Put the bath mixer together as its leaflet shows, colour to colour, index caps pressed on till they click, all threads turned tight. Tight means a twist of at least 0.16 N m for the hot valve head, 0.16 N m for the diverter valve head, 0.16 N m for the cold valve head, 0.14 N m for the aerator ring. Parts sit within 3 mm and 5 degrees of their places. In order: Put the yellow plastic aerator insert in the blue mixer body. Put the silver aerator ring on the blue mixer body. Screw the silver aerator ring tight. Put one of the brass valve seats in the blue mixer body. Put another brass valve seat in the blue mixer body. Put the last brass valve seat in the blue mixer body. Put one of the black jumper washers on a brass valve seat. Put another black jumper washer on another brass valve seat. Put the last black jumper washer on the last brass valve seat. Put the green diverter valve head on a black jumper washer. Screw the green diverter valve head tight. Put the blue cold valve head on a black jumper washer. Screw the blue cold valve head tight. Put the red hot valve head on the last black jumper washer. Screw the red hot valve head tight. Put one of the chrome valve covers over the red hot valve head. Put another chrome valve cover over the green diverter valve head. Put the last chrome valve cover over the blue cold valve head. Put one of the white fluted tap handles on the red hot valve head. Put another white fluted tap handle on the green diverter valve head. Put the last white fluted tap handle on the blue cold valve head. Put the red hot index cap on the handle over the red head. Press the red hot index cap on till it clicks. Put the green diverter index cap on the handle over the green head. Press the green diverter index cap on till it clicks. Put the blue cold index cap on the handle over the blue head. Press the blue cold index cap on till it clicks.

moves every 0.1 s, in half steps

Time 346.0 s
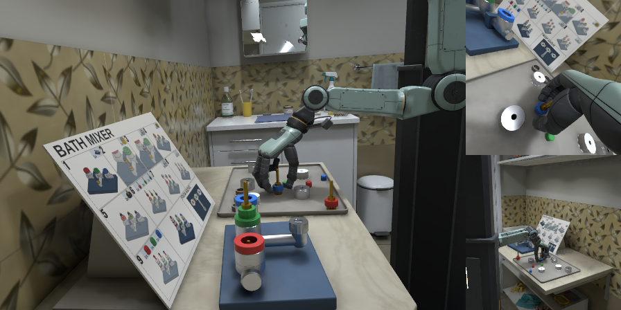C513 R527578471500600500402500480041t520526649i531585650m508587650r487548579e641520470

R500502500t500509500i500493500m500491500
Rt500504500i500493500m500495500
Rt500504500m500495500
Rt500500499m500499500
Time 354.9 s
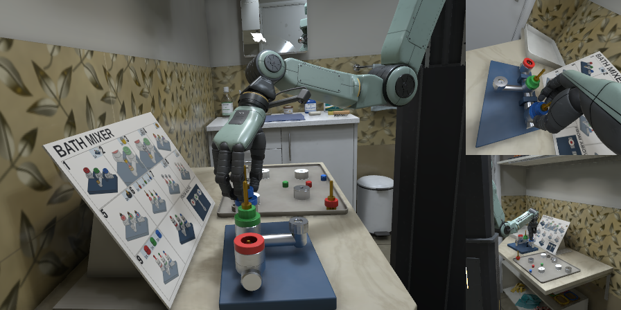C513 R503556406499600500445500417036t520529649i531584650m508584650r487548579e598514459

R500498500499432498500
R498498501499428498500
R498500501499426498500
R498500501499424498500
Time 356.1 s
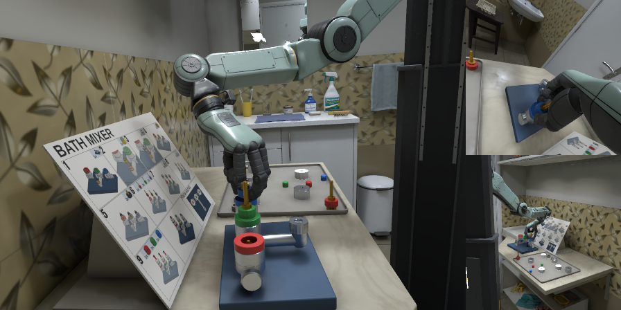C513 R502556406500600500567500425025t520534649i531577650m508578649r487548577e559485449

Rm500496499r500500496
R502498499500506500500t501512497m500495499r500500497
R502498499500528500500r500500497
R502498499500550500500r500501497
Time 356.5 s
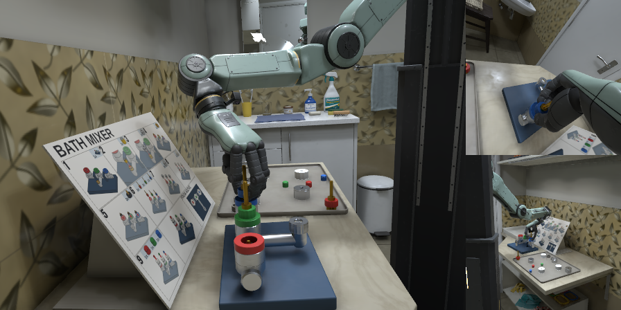C513 R502556406501600500555500416024t519534648i531577650m508577649r487549573e562489451

R502498499501560502500t501511498m500497499r500501497
R500500500501568502500t502512497m500496498r500501497
R500500500498574501500t503514496i499494498m500495498r500501497
R502500499498576501500
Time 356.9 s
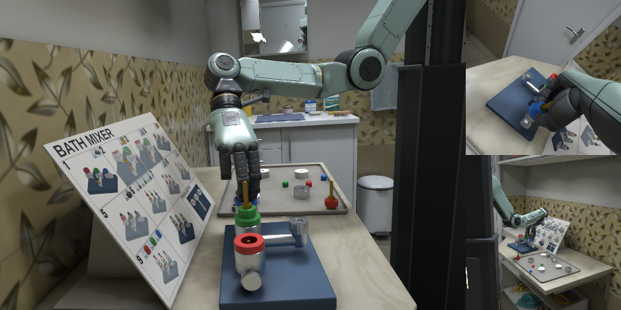C513 R502556406500600500504500400024t519534648i531577650m508577649r487550569e577502457

R502498499500576500500t503514497r500501498
R502498499500574500500i499493498r500502499
R502498499501572502500
R502498499501568502500
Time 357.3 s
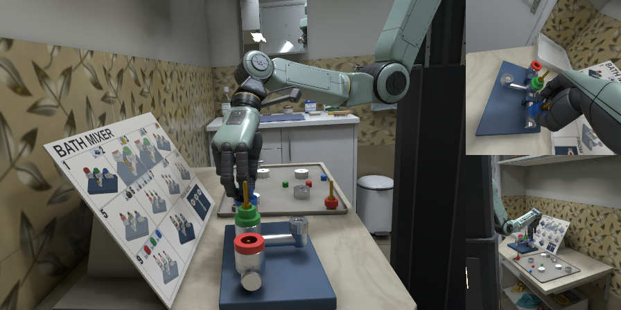C513 R503556406500600500455500410023t519534649i531577650m508578649r487552568e593512459

R502500499501564502500
R501498497501564502500t503511497i498494499m499495498
R501498497500562500500
R500500500500560500500
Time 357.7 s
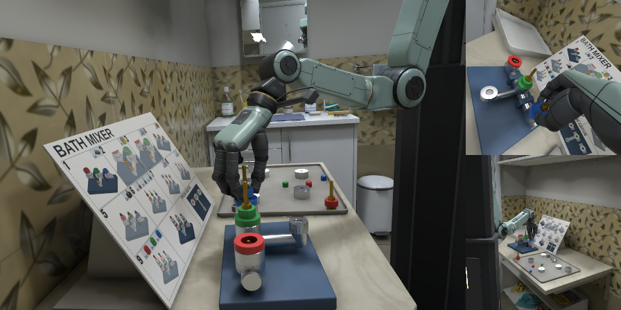C513 R503556406501600499415500447024t519535648i530577650m508578649r487552568e603515459

R500500500503560501500t504510498m500496499
R499498498503562501500t503509498i499495498
R499498498500562500500
R500500500500560500500t502509498
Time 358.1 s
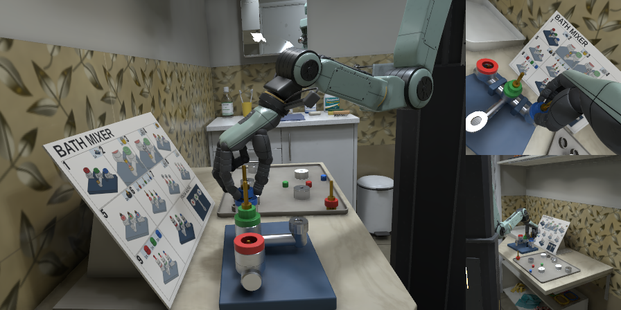C513 R503556406500600499400500492024t520534649i530577650m508578649r487552568e606516456

R500500500502562499500
R499500498502566499500t502511497m500496498
R499498498502568499500i499494498
R500498500502570499500t502513497i499493499m500495498
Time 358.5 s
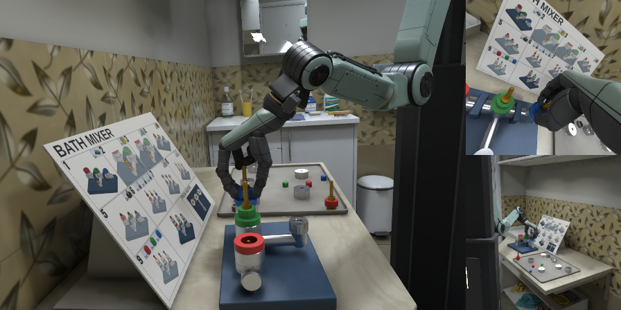C513 R503556406500600499406500535024t520535648i530577650m508578649r487552568e602513449

R500498500502574499500t502514496i499492498m500494498
R500498500502578499500
R500500500502580499500t502513497
R500498500500578500500t502512497i499493498m500495498
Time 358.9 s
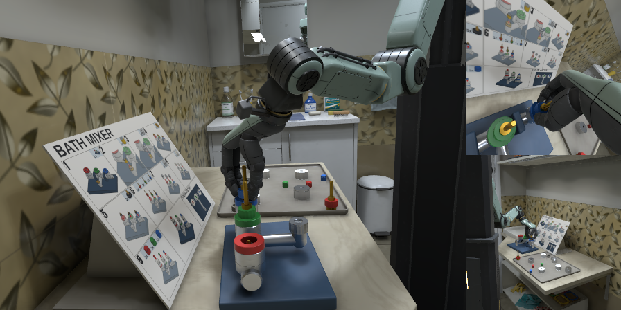C513 R503556406499600500449500586023t520535648i531577650m508577649r487552568e591505437

R500498500500556500500t501505499i500497499m500498499
R500498500501524497500t500499500i500501500m500501500
R500498500499482498500
R500498500500444500500
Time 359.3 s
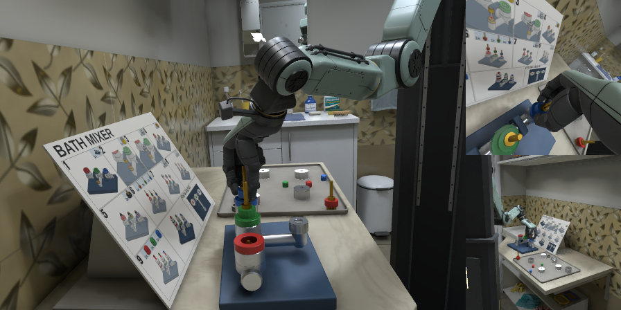C513 R502556406500600500459500591026t520533649i531578650m508579649r487552568e587501433

R503498501500424500500t500499500i500501500m500501500
R503500501500420500500t500499500i500502500m500502500
R501502502498420501500t500496500i500505500m500504500
R500502500498424501500i500504500m500503500r500500501
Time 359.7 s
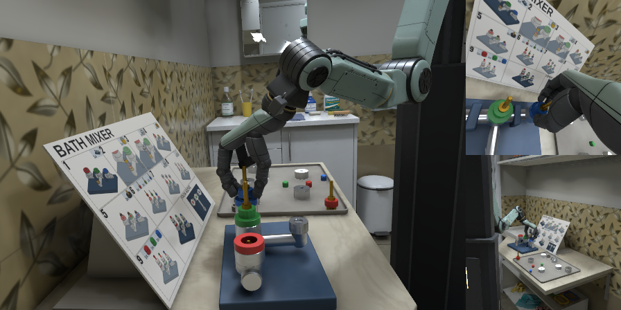C513 R503556406501600500411501546032t520530649i531582650m508582649r487552568e599511445

R500500500499428503500t499498500r500498505
R500498500499430503500t499499500m500501500r500497508
R501500502498434501500r500497508
R501500502498436501500r500499506
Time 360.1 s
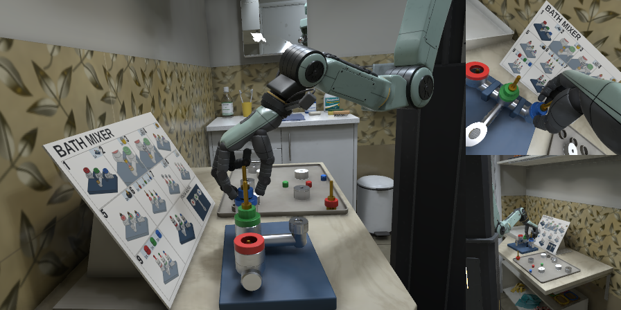C513 R503556406500600501400500496035t520529649i531584650m508583649r487549576e605515453

R500500500498438501500
R498500501498440501500r500500502
R500500500500440500500
R501500502500438500500
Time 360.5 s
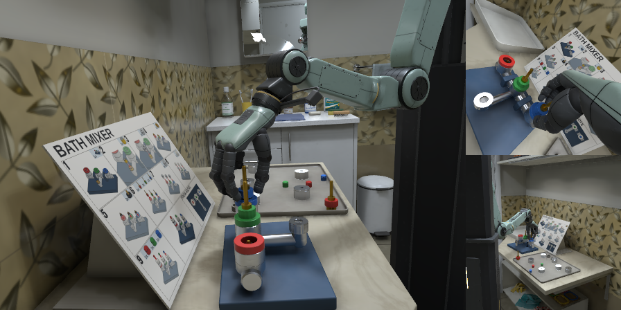C513 R503556406500600501413500450035t520529649i531584650m508583649r487549579e605516458

R499500503497438499500r500500501
R498500501497438499500
R498498501500436500500
R500500500499434498500
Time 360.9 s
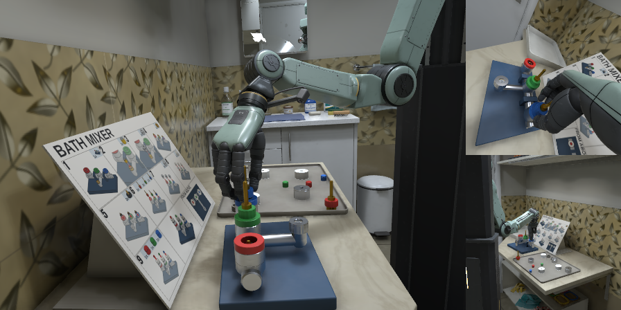C513 R503556406499600501442500419035t520529649i531584650m508583649r487549580e597513459

R500500500499432498500
R498500501499428498500
R498500501499424498500
R500498500500424500500
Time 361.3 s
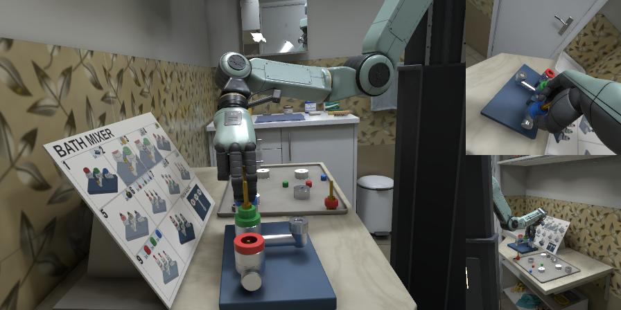C513 R503556406500600500501500400035t520529649i531584650m508583649r487549580e583506458

R500498500500424500500i500499500m500501501
R500498500501428497500t500504500i500496500m500497501
R500498500501434497500t500505500i500495500m500496500
R500500500502436499500t500505500i500495500m500494500
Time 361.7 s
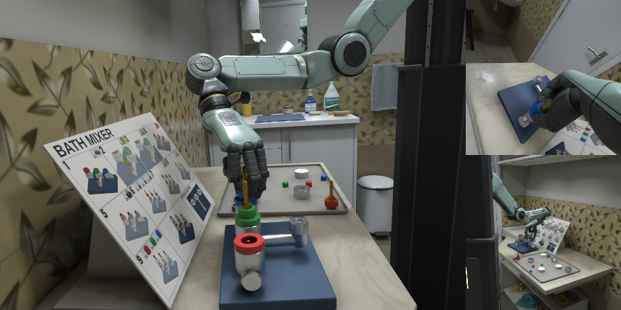C513 R503556407500600500552500415028t520532649i531579650m508580650r487549580e567493453

R500500500500448500500t500501500i500499500m500499500
R499498498500474500500t500504499i499499499m500499499r500500499
Rt500510497i499496498m500497498r500500496
Rt501514496i499494498m500494497
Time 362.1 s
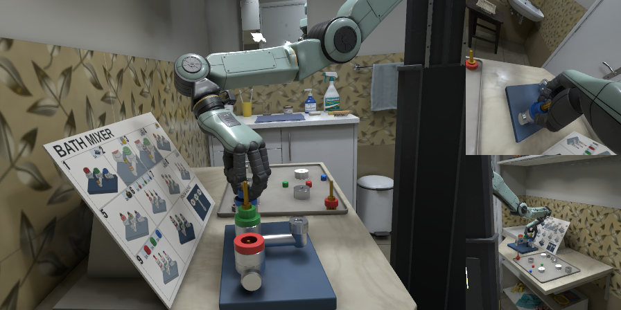C513 R502556406500600500566500425024t520534648i530578649m508578649r487549577e560486450

R502498499500500500500r500500496
R502498499500510500500t501513497i499494499m500495499r500500497
R502498499500534500500r500500497
R502498499500554500500r500500497
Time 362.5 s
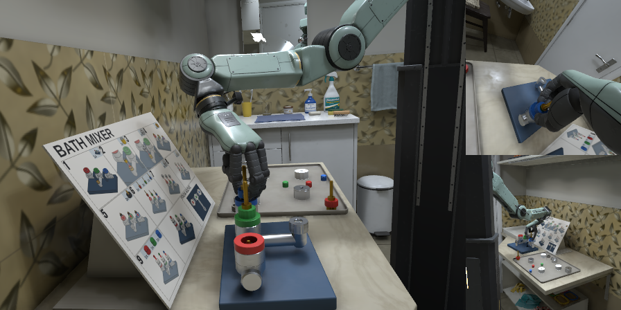C513 R502556406500600500553500415023t519535648i530577649m508577649r487549573e563490451

R502498499500562500500r500501497
R500500500500568500500
R500500500500574500500m500495498r500501497
R502498499501576502500
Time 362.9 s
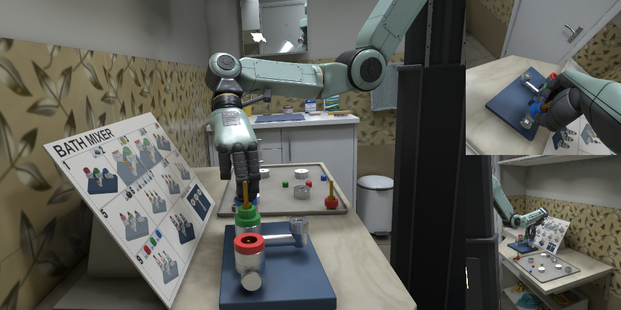C513 R503556407501600500501500400023t519535648i530577650m508577649r487550569e578503457

R502500499501576502500
R502500499498576501500t502513497r500501498
R502498499498572501500
R499498498501566502500
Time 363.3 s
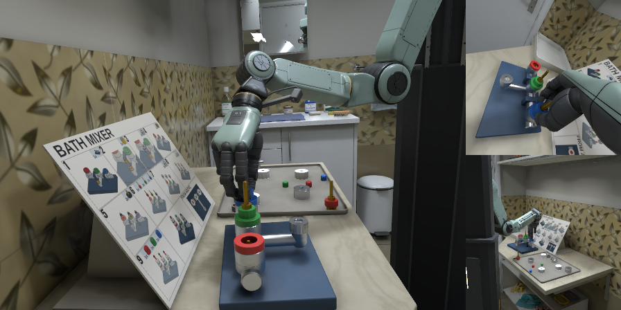C513 R503556406501600500447500415023t519535648i530577650m508578649r487551567e594512459

R499500498503564501500
R501498497501564502500
R502498499501562502500t502511497i500495499r500501500
R500500500500560500500
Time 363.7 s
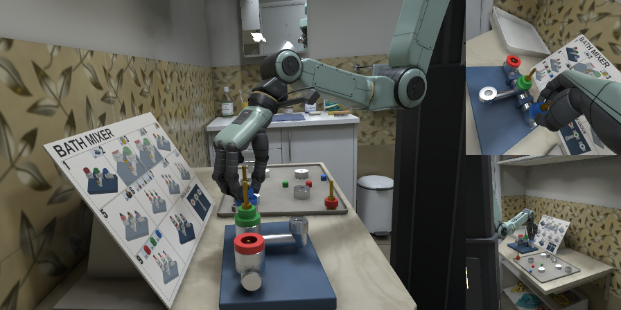C513 R503556406500600500417500444023t519535648i531577650m508578649r487551567e604515459

R499500498500560500500
R499498498503560501500
R499498498502562499500t502510497m500496498
R499500498502562499500
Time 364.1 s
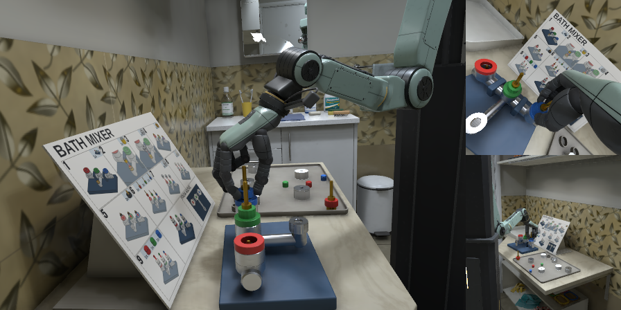C513 R503556406500600499400500494024t520534648i531577650m508577649r487552567e606516455

R500498500502564499500
R500498500502566499500t502512497m499495498
R499498498502568499500t502513497
R499498498502572499500t502514496i499493498m500493498
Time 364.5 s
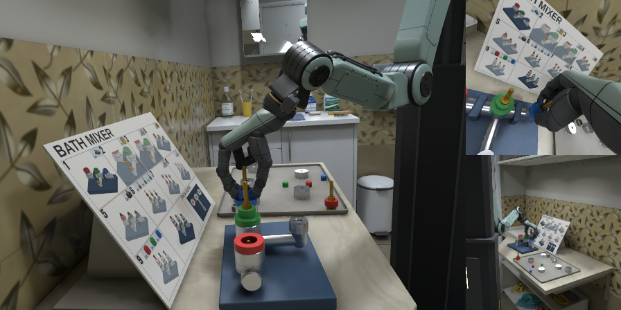C513 R503556406500600499407500538023t520535648i531577650m507577649r487552567e602513448

R500498500502576499500
R500498500502578499500
R499498498501578497500
R499498498501576497500t501511498i499495499m500495499
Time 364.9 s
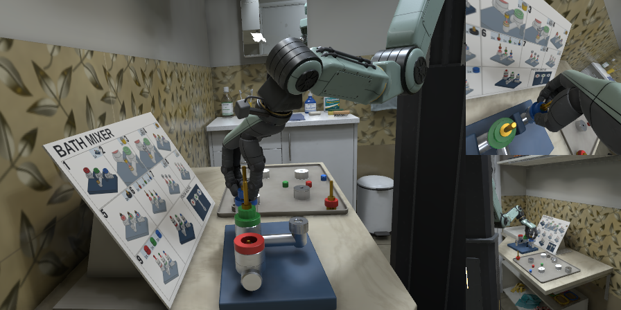C513 R503556406499600500451500587023t520535648i531577650m508577649r487552567e591505437

R500498500501552497500t501504499i500498499m500498499
Rt501500500i500501500m500500499
R500498500499474498500t501499500m500500499
R500498500500436500500i500501500m500501500
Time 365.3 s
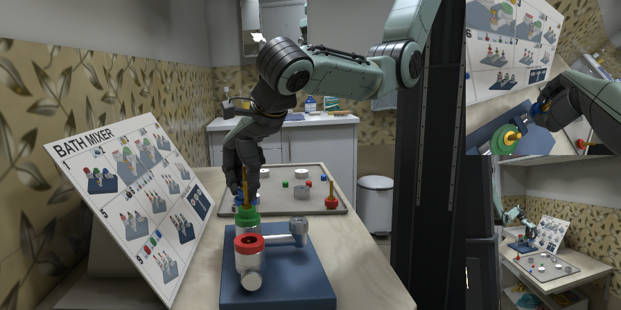C513 R502556406500600500450500587026t520533648i531578650m508579649r487552567e587502434

R503500501500422500500t500499500i500501500
R503500501500422500500t499498500i500503500m500502500
R501502502500422500500t499496500i500504500m500504500
R500502500500426500500t500497500m500503500r500499501
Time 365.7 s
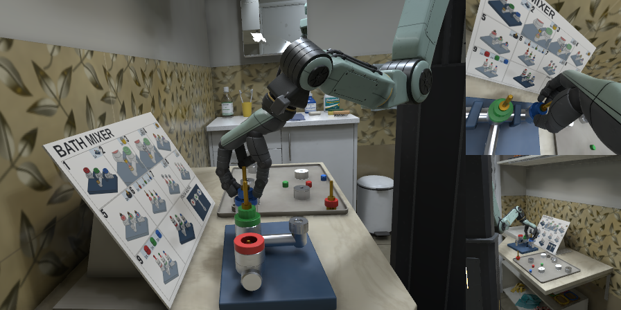C513 R503556406500600501413500549031t520531648i531581650m508581649r487552567e599511445

R501502502498430501500t500498500r500498506
R501502502498432501500i499501500m500501501r500497508
R503500501498436501500r500498508
R500500500498438501500r500499506
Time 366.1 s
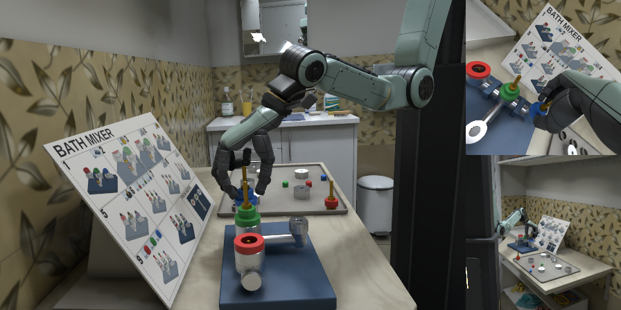C513 R503556406500600501400500499035t520529648i531583650m508583650r487549575e606515454

R500502500497438499500r500500504
R500502500499440498500
R499502503500440500500r500500501
R501500502500438500500
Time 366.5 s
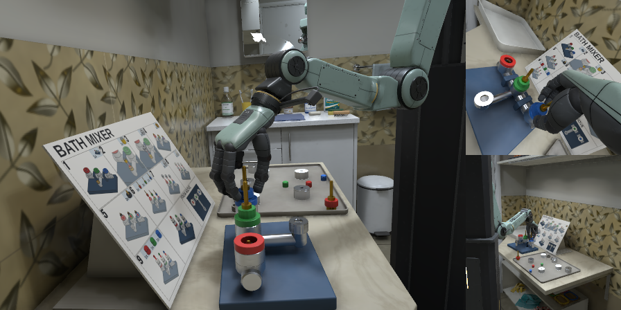C513 R503556406500600501411500454035t520529648i531583650m508583650r487549579e605516458

R500500500497438499500
R498502501499438498500
R498500501499436498500
R500500500499434498500
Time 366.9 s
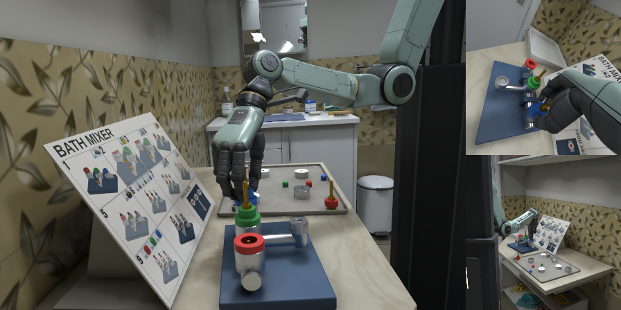C513 R503556406499600500449500414035t520529648i531583650m508583650r487548579e597513459

R501500502499430498500
R501500502499428498500
R498500501499426498500
R497500499501424497500
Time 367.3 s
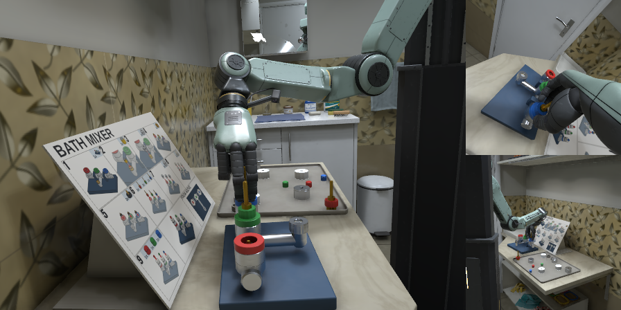C513 R503556406499600500496500400035t520529648i531583650m508583650r487548579e582506458

R498500501502422499500m500499500
R500500500502428499500t500504500i500496500m500495500
R502498499501434497500m500495500
R502498499501438497500t499504500i500495500m500495500
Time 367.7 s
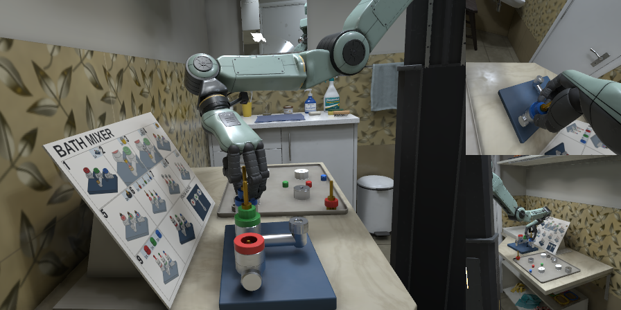C513 R502556406500600500554500416028t520532649i531580650m508579650r487548579e566493453

R500498500500454500500t499504500
R500498500500478500500t500504499m500498499
Rt500510498i499497499m500496498r500500497
Rt501514496i499494498m500493497r500500496
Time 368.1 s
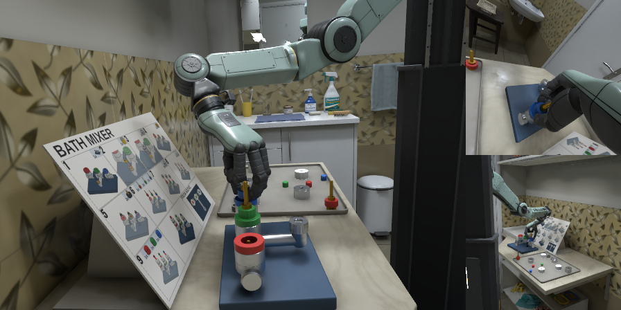C513 R502556406500600500567500426025t520533649i530578650m508577650r487549578e560485449

hold
R500498500500514500500t501515496i500493498m500492497r500500497
R502498499500540500500r500500497
R503498501500556500500r500500497
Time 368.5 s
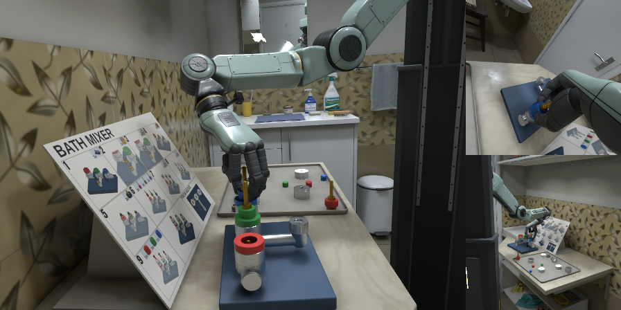C513 R502556406500600500555500417024t520534648i531577649m509577649r487549574e563490452

R503498501500562500500m499493498r500501497
R502500499500570500500r500501497
R502500499500576500500
R502498499501578502500t504514497i498495499r500501497
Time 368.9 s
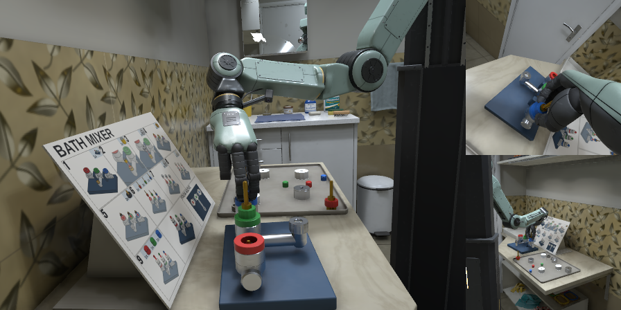C513 R503556406501600501499501400023t518534648i531577649m508577650r487550570e578503457

R502498499501576502500
R502498499499574503500t504513497m500494498r500501498
R502500499498570501500t503511497i499495499r499502499
R502500499500568500500t503510498i500496499m500495498
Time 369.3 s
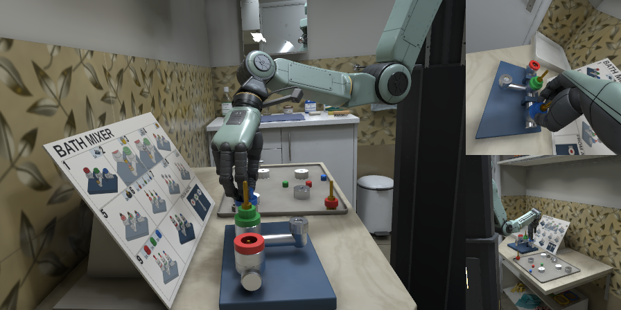C513 R503556406501600500446500416024t519534648i530577650m508577650r486552567e594512459

R502498499501566502500t503508498
R502498499501564502500t502508498i499496499m500496498
R501500497501562502500t502507498i499497499
R500500500501562502500t502508498i499496499m500495498
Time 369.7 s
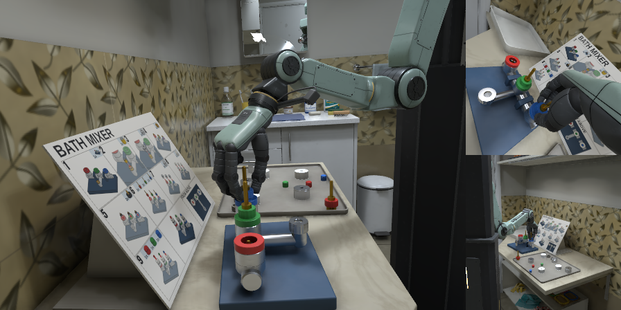C513 R503556406500600499413500451024t520534648i531577650m508577650r486552567e604515459

R500498500503562501500t502510498m500494498
R499498498502560499500t502512497i499494498m500493498
R499498498500560500500
R500498500501562502500
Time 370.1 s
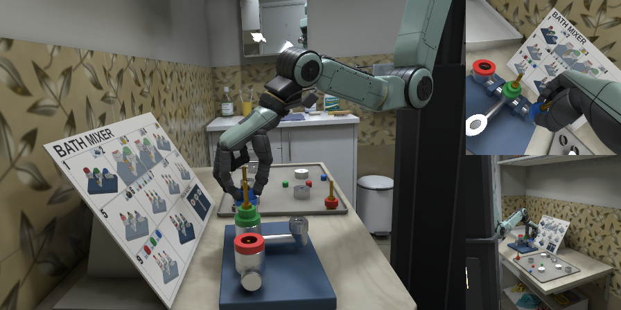C513 R503556406500600499400500496023t520534648i531577650m508577650r486552567e606516455

R502498499503564501500
R499498498502566499500
R499500498502568499500
R500498500502572499500
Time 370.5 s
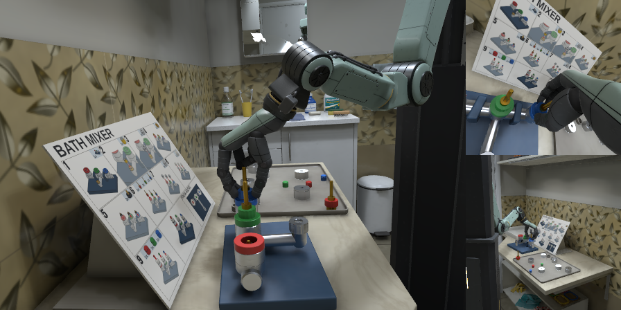C513 R503556406500600499408500540023t520535648i531577649m508577650r486552567e602513448

R500498500502576499500
R499498498502578499500
R499498498502580499500
R500498500500574500500t501508498i499496499m500495498
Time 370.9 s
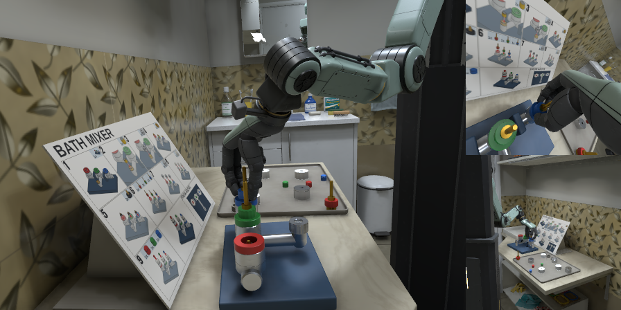C513 R503556406499600500453500588023t520534648i531577649m508577650r486552567e590504436

R500498500499544498500t500502500i500499500m500499500
R500498500501508497500t500499500i500501500m500501500
R500498500500466500500
R502498499500432500500t501500500i500501500m500501500
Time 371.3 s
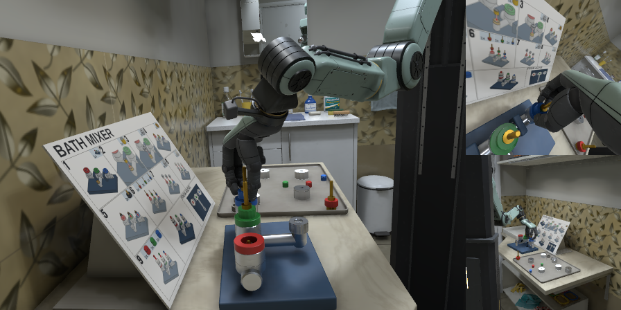C513 R502556406500600500448500585027t520532649i531579650m508579650r486552567e588502434

R503500501500422500500t500499500i500501500
R501500502500422500500t500497500i500503500m500503500
R500502500500422500500i500504500m500504500
R500502500498426501500i500503500m500504500r500499502
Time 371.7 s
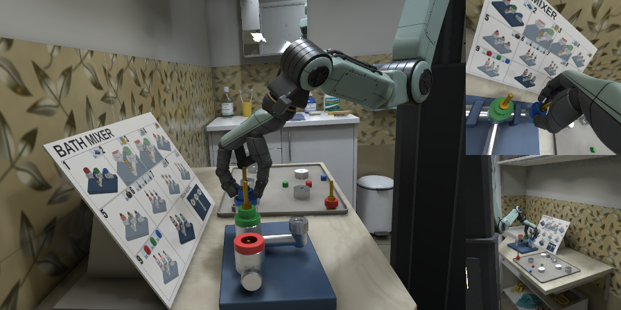C513 R503556406501600501412500547032t520530649i531582650m508581650r486552567e600511445

R501500502498430501500t500499500r501497507
R501500502498432501500r501497508
R500500500498436501500r500498508
R500500500498438501500t499499500r500499505
